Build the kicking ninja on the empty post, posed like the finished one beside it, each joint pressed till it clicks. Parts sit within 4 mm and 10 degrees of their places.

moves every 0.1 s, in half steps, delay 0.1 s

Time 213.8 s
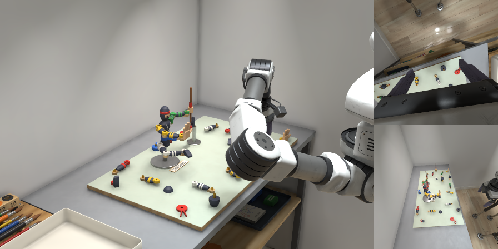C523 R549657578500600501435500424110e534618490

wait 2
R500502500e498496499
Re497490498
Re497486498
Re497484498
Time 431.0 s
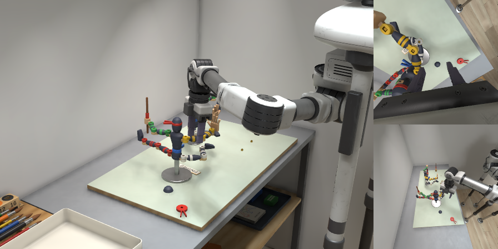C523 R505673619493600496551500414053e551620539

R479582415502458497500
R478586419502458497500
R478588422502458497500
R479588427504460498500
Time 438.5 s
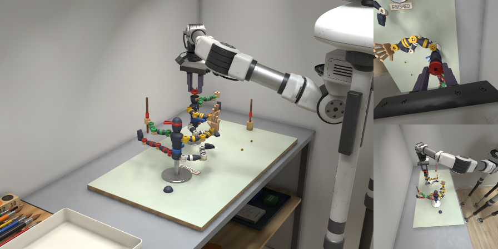C523 R507661715500600500415500553034e526603626

R500516500
R500512500
R500508500
hold
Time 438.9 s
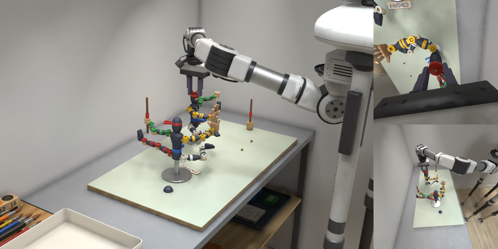C523 R507663715500600500415500553034e526604626

hold
R502508501
R502516501
R502522501500500497500
R500528500
R500532500
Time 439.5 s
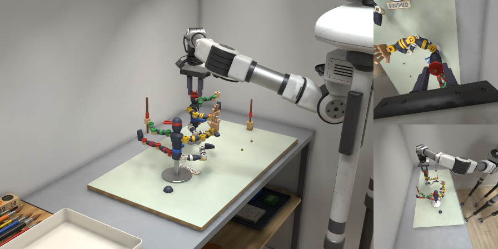C523 R507664715500600501415500553034e526605626

R500532500
hold
hold
R500522500
R500516500
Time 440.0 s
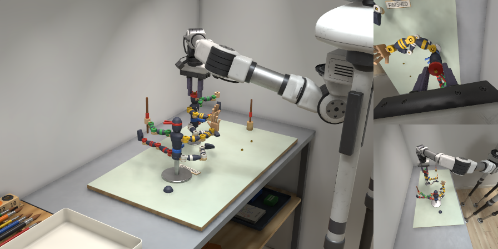C523 R507664715500600501415500553034e526605626

R500508500
R500504500
R500500500
R503498500
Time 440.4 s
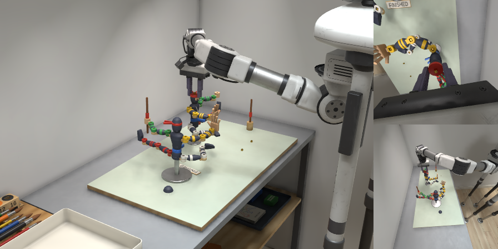C523 R507664715501600501415500553034e526605626

hold
hold
R500498500
hold
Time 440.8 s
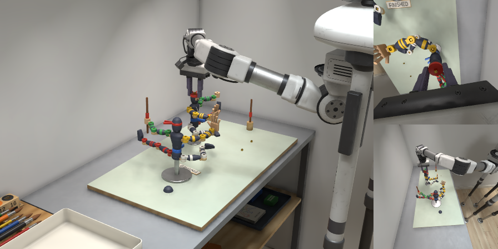C523 R507664715501600501415500553034e526605626

R500498500500500500510
hold
hold
hold
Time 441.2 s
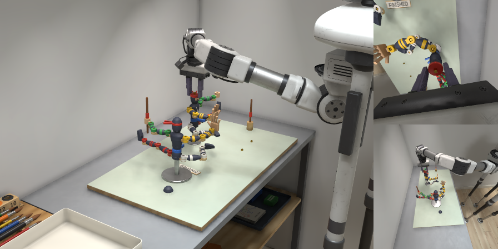C523 R507664715501600501415500553044e526605626

hold
hold
R501488498
R499476494498500499507
R494470478497498500500
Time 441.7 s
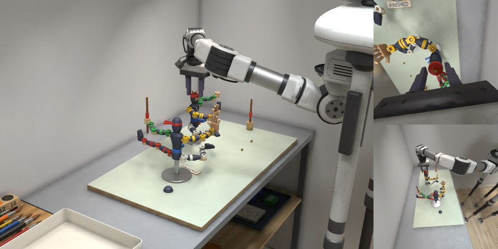C523 R507662715501600501415500553044e526604626

R488472456
R482474427499496502500
R477478401499494502500
R474482387499494502500e501484398
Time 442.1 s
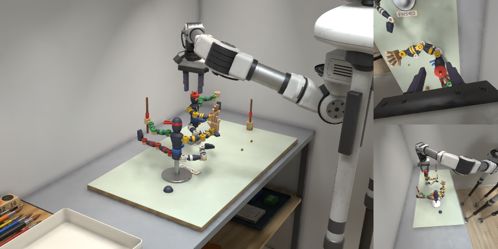C523 R504656703500600499414500551051e526599612

R474486384497496500500e497512396
R474490381497496500500e501518398
R474494381497494500500e512506400
R474494381e521496404
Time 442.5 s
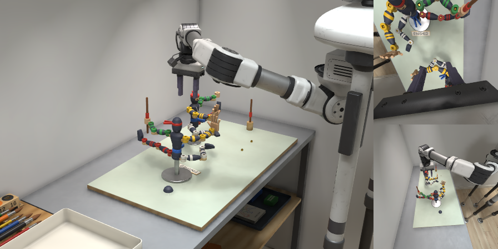C523 R498654678499600498412500547051e527600590

R475496382497498500500e525498409
R474502384497498500500
R474508387497498500500
R476518398
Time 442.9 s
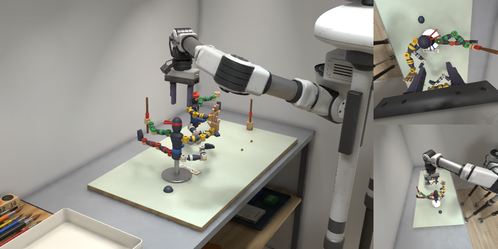C523 R493653652498600497411500546051e533600570

R481526411
R483540425500502500500
R484552434500506500500
R487568440501508498500
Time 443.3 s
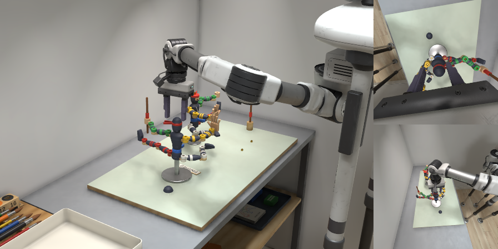C523 R489660634498600496411500546051e538605558

R489582447501510498500
R490598453501512498500
R490608460503514500500e507566470
R491612468504514498500
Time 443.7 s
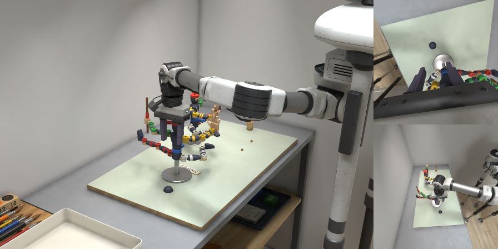C523 R486679623499600498415500553051e541616551

R493610472504514498500
R494596478501514498500
R496578482500512500500
R497552490
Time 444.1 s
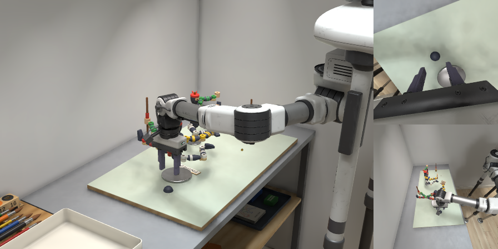C523 R484701617500600500422501562051e541628548

R498532493502504501500
R498514496
hold
hold
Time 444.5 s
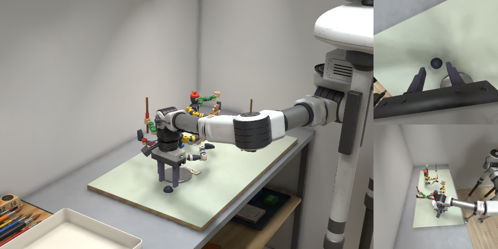C523 R484707616500600500423500564051e541630548

hold
hold
R500514503
R501528506
R499530504
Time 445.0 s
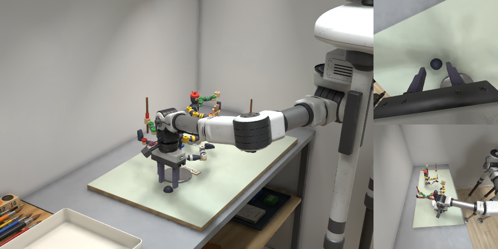C523 R484710617500600500423500564051e541631548

R500524500498500499497
R501514498498500499496
R500504500500500500500
R500500500
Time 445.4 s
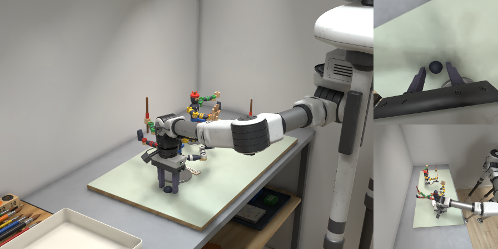C523 R484713617500600500423501564051e540633549

hold
R500500500500500500497
hold
R500500500500500500497
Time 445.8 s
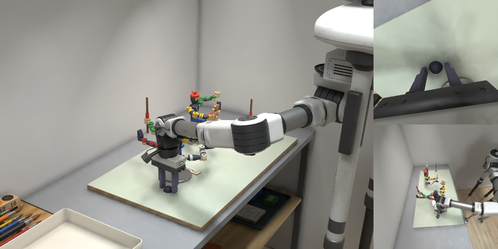C523 R484713617500600500423500564044e540633549

hold
R500500500500500500497
hold
R500500500500500500497
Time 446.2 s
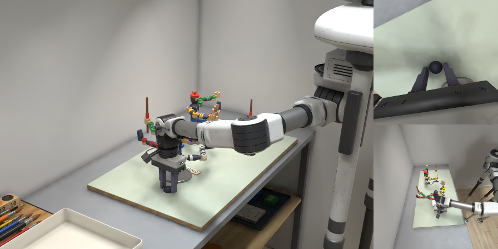C523 R484713617500600500423500564038e540633549

hold
R500500500500500500497
hold
R500500500500500500497
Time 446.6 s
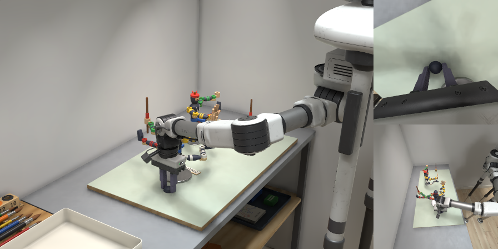C523 R484713617500600500423500564032e540633549

hold
hold
R500502500500504500500
R500504500500520500500
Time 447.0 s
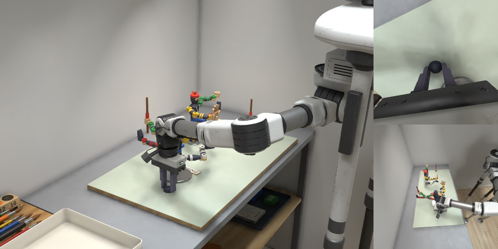C523 R484713617500600500424500565030e540633549

R500506500500540500500
R500508500500550500500
R500508500500550500500
R500506500500532500500
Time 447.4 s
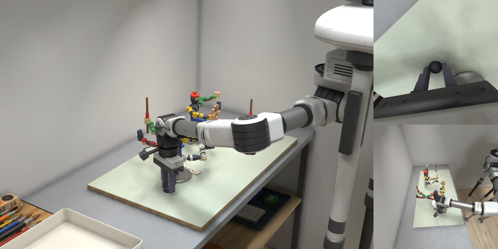C523 R484713617500600500448500585031e540632549

hold
hold
R500492500
R503472500501502498500
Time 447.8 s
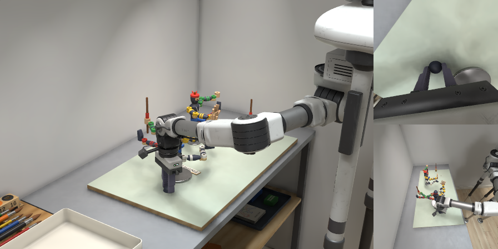C523 R484713617500600500453500588030e540632549

R510440500501506498500
R520412503500510500500e512460487
R536396505500518500500
R547390507501524498500
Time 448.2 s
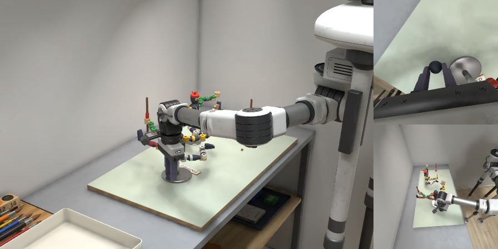C523 R488696617500600500460500592030e543624546

R551392515500526497500
R551398525500528497500
R544412538500526497500
R538428550501524498500
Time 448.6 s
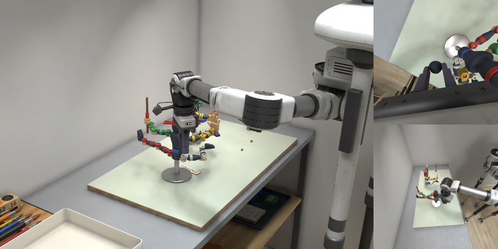C523 R499674622501600500478500598030e546612545

R530442570501526498500
R526450586501528498500
R520458604501528498500
R516466614500528500500
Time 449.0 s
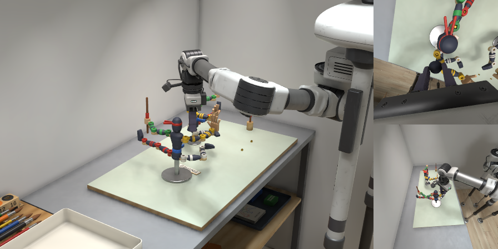C523 R505663640502600500498500600030e539606556

R510474622500530500500
R506478624500530500500
R503480624502528501500e458500611
R502484626500528503500e466504614
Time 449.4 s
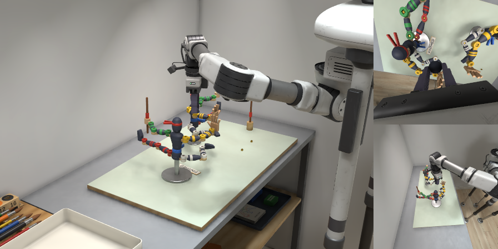C523 R507658666501600500520500598030e528604579

R502486626500528503500
R502488626502528501500
R500494624502528501500
R500500622502528501500
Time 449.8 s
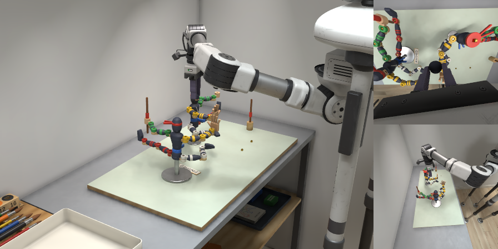C523 R507655693501600499540500592030e523605605

R500506607502524501500
R499508586502518501500
R497508558502512501500
R499506534502508501500
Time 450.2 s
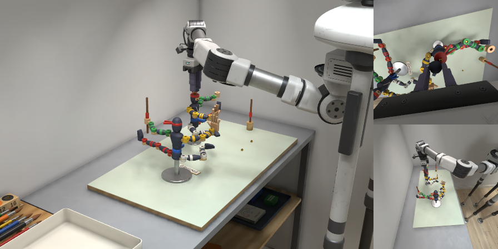C523 R507656713500600500553500585030e525607624

R499504514
hold
hold
hold
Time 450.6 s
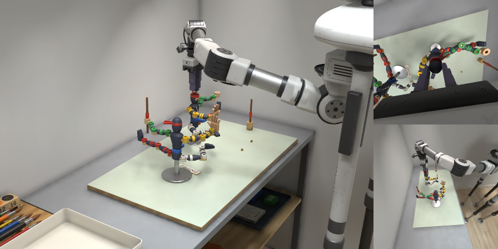C523 R507657714500600500554500584030e525608626

hold
R500504500
R499508502500500503500
R499512502
R500510500
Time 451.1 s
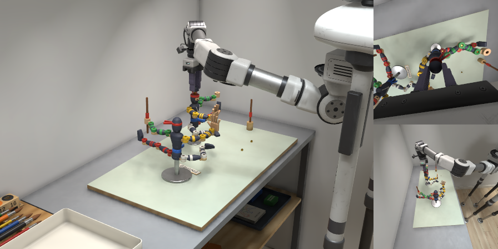C523 R507658715499600500554500584030e525608626

R500508500
R500506500
R502504501
hold
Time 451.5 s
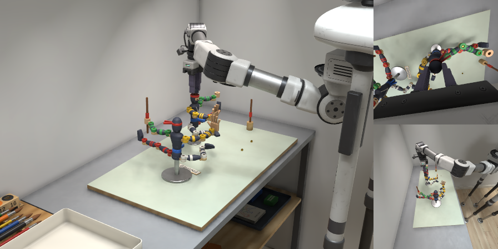C523 R507659715499600500554500584030e524609625

R500502500
hold
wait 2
R500502500
hold
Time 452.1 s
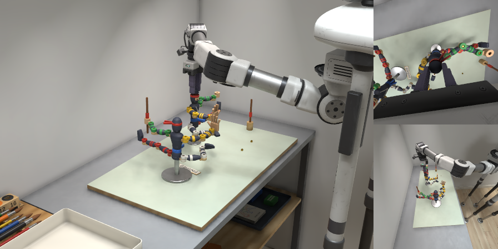C523 R507660715499600500554500584030e524609625

R500504500
hold
hold
hold
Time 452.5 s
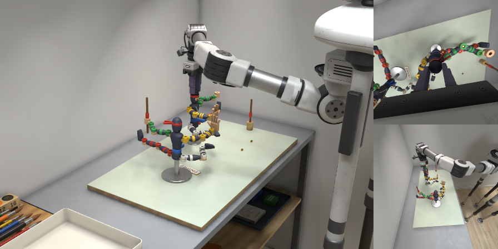C523 R507660715499600500554500584030e524609625

R500502500
R500504500500500500510
hold
hold
hold
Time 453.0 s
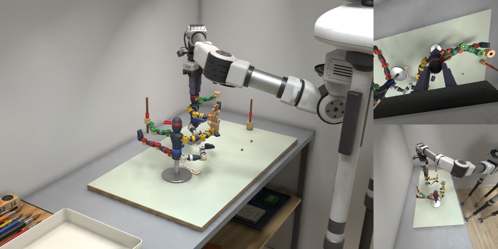C523 R507661715499600500554500584040e524609625

hold
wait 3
R500492500
R500484500
R500480500500506500500
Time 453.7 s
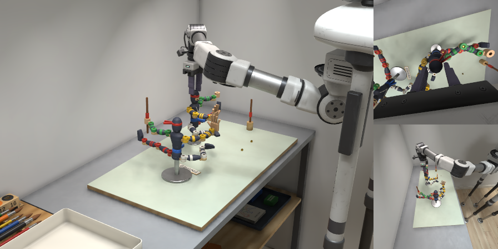C523 R507659715499600500554500584040e525608625

R500484500500514500460
R500488500500520500500
R500492500500524500500
R500494500498530499500
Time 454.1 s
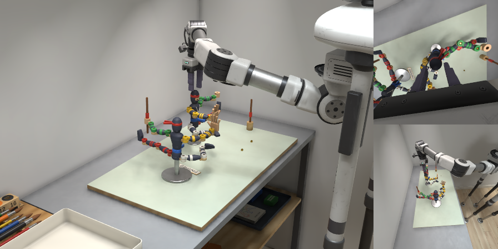C523 R507656715499600501565500576037e525608626

R500496500498538499500
R499496502500552500500
R499496502500564500500
R500498500501568498500
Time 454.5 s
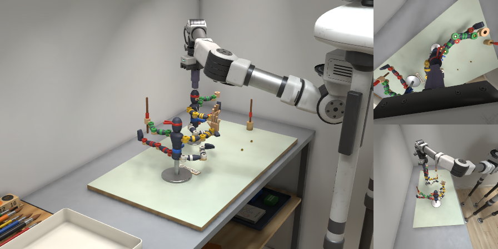C523 R507655715499600500588501547000e525608626

R500500500501564498500
R498506499500548500500
R500510500500532500500
R500514500500518500500
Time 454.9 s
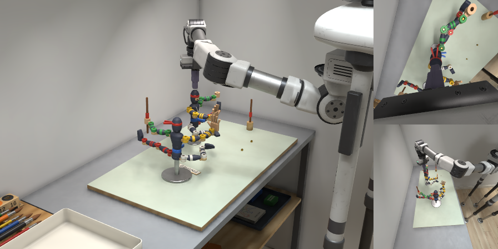C523 R507656715500600501599500512000e524610626

R500516500
hold
hold
hold
R500510500
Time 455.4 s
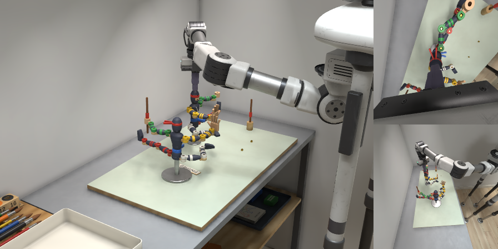C523 R507658715499600501600500509000e524611626

R500516500
R500520500
R500526500
R499528502
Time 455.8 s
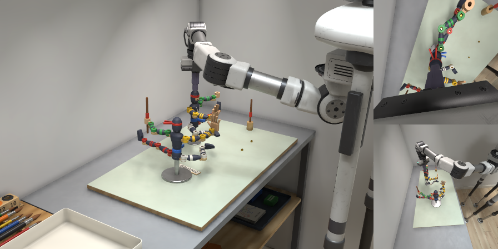C523 R507658715499600501600501509000e524611626

R500528500
hold
hold
R499516502
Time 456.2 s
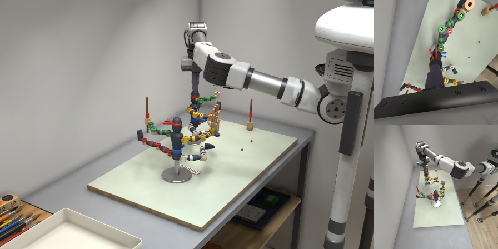C523 R507658715499600502600501509000e524611626

R500500500
R502484501
R508468506498500499530
R529472519500502500500
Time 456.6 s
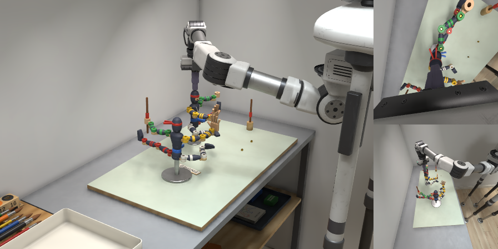C523 R508655715500600500600500509000e525610627

R551490532500506500500
R575514546500510500500
R594530555500512500500
R603540559500512500500
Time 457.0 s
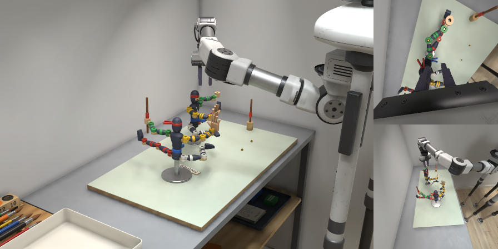C523 R523657724500600500600500502030e527610634

R605542560500512500500
R606544559500514500500
R606546559500514500500
R603546559500512500500
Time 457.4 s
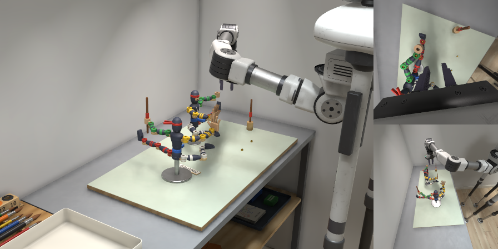C523 R546666737500600500600500493030e531613647

R600544557500512500500
R588538550501512498500
R570532540500510500500
R549522528500506500500
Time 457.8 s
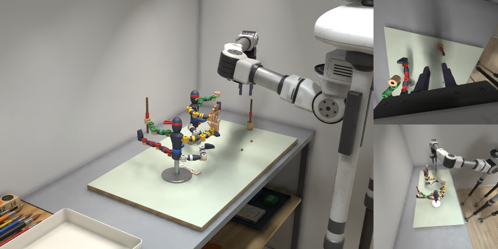C523 R564674747500600500599500484030e539617661

R530514517
R512508507
hold
R500500500
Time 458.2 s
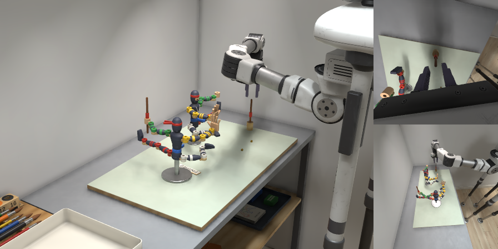C523 R569676750500600500599500483030e541618664

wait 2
R500510500
R500522500
R500540500
R500552500
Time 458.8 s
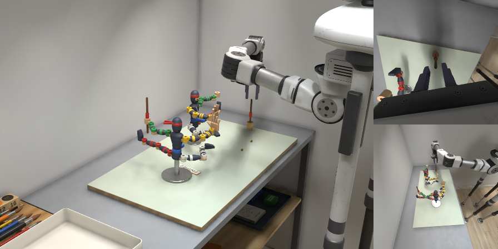C523 R568681750500600500599500483030e541620664

R502558501
R500558500e497536500
R500552500
R500544500
